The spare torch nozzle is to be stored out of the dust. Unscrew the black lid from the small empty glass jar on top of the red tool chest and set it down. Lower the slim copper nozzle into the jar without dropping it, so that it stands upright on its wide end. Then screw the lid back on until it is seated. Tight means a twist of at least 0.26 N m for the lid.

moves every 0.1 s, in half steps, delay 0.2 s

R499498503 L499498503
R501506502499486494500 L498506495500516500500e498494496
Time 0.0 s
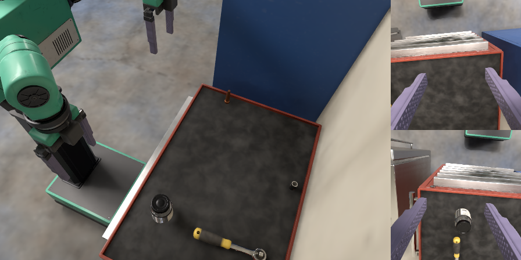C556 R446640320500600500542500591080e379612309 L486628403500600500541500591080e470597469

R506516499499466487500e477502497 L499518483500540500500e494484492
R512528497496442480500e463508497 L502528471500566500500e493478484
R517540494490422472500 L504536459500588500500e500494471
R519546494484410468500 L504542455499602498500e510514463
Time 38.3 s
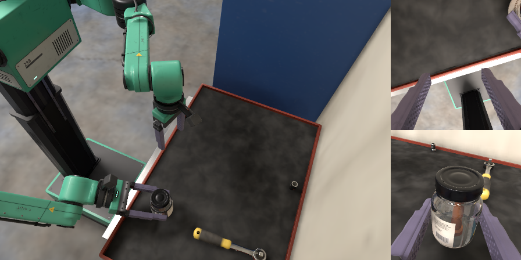C556 R490695313595531495495501400059e377632309 L493672355500600500439500421070e464617425

R498508505
hold
hold
R498498505500500500521
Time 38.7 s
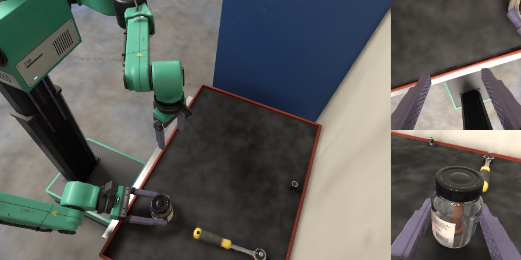C556 R491698312595531495495500400059e378633309 L493672355500600500439500421070e464617425

hold
R499498503
R499498503
R489494505
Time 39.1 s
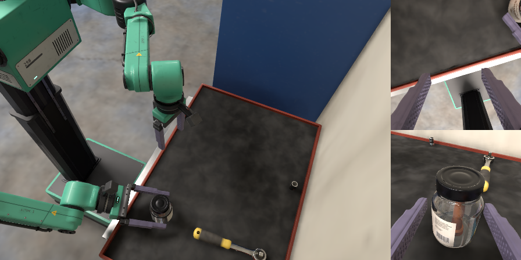C556 R490698312595531495495501400080e378633309 L493672355500600500439500421070e464617425

R471490504
R449480503
R425470505
R411462507
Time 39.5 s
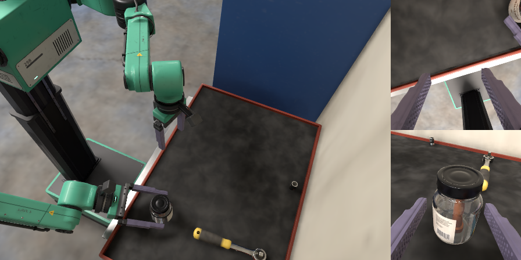C556 R487697312595531495494501400080e372632309 L493672355500600500439500421070e464617425

R406458509
R418462508
R442472506
R468482506
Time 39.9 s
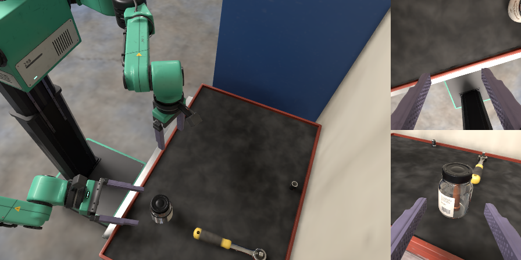C556 R468689313595531494494500400080e352626311 L493672355500600500439500421070e464617425

R487492506
hold
hold
R499498503
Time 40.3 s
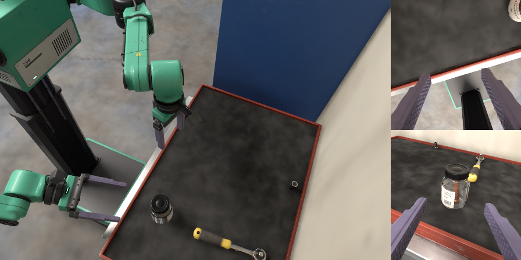C556 R462686314595531495494501400080e347625313 L493672355500600500439500421070e464617425

hold
hold
hold
hold
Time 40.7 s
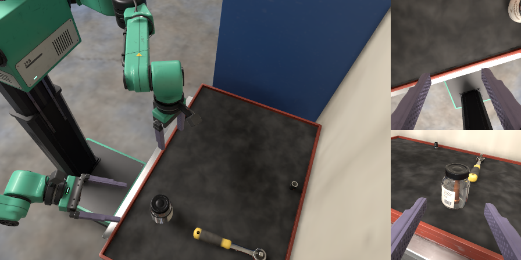C556 R462686314595531495495501400080e347625313 L493672355500600500439500421070e464617425

hold
hold
hold
hold
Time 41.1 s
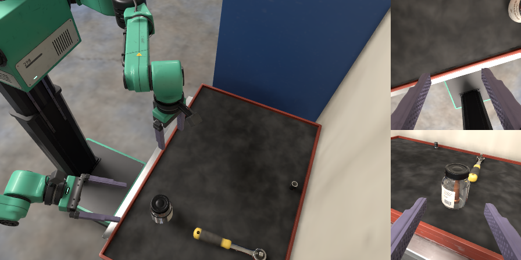C556 R462686314595531495495501400080e347625313 L493672355500600500439500421070e464617425

hold
hold
hold
hold
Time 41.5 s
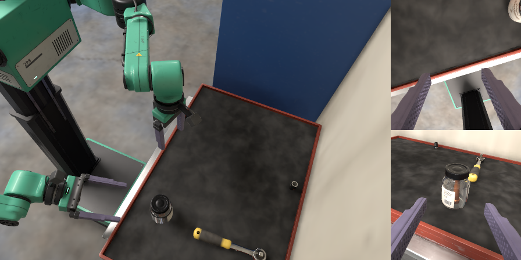C556 R462686314595531495495501400080e347625313 L493672355500600500439500421070e464617425

done
